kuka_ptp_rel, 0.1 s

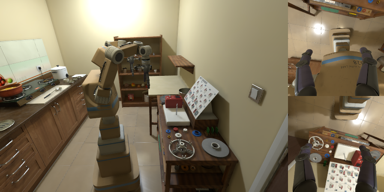R joints 163 3 -140 79 -84 76 44, 350 -212 469, 0 0 -100, 0 100 0, 126, tips 0 -74 146, 0 74 147. L joints 170 -3 -120 85 -68 80 -98, 273 80 480, 0 0 -100, 0 -100 0, 126, tips 0 75 146, 0 -74 147. Torso joints 478. Base. Camera 165 -1154 822, 15 89 -43, 98 -19 -4

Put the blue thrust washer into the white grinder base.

R: PTP_REL {A1 -0.09, A2 -0.14, A3 -0.11, A4 -0.15, A5 0.06, A6 0.08, A7 -0.04}
L: PTP_REL {A1 -0.08, A2 0.03, A3 -0.06, A4 -0.01, A5 0.00, A6 -0.05, A7 -0.07}
SET_base({forward 1.1, left 2.7, turn_left -0.44})
